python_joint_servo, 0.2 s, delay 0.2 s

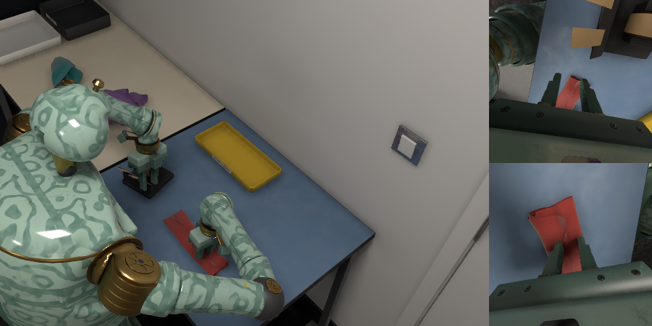R joints 67 30 -85 111 101 -104 22, 370 -78 33, -14 8 -99, -99 0 14, 26. L joints 67 51 -68 130 120 -114 34, 344 168 130, -16 -16 -98, 96 19 -18, 33. Torso joints 287. Base. Camera -96 -734 1282, 46 51 -73, 78 -63 5
right.servo_j([1.178, 0.528, -1.483, 1.936, 1.770, -1.809, 0.380])
right.gripper.move(0.026)
left.servo_j([1.168, 0.885, -1.195, 2.261, 2.096, -1.983, 0.594])
left.gripper.move(0.033)
torso.move(0.287)
base.move(0.000, 0.000, 0.000)

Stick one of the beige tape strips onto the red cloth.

right.servo_j([1.173, 0.527, -1.482, 1.929, 1.769, -1.805, 0.372])
left.servo_j([1.196, 1.159, -1.118, 2.335, 2.252, -1.950, 0.513])
left.gripper.move(0.037)
